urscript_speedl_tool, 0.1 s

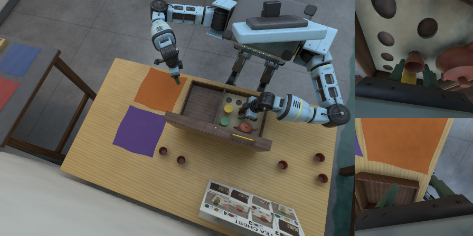R -123 1086 673, 9 100 1, -10 0 100, 87. L 220 1177 461, -41 91 10, -25 -1 -97, 46. Base. Camera 1222, -11 93 35, 99 11 0

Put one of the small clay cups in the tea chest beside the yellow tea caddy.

speedl(in_tool([0.000, 0.000, 0.000, 0.00, 0.00, 0.00]), a=5) # right
rq_move(54) # right
speedl(in_tool([0.006, -0.001, 0.011, 0.00, 0.00, 0.00]), a=5) # left
rq_move(155) # left
set_base([0.000, 0.000, 0.00])
